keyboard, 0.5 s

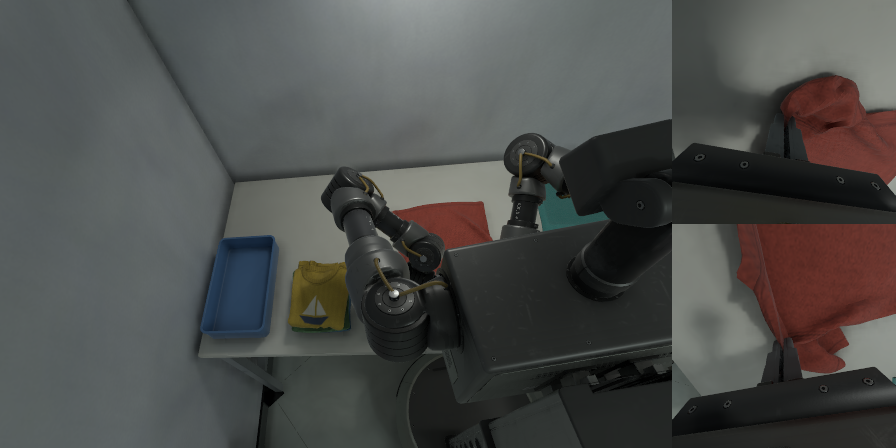R 347 1046 412, 1 98 17, 2 -17 98, 2. L 79 1046 416, 0 98 17, 5 -17 98, 4. Base. Camera 1074, -12 83 55, 99 14 0

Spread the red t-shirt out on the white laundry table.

R> x2 L> z2 B -58 0 0.1
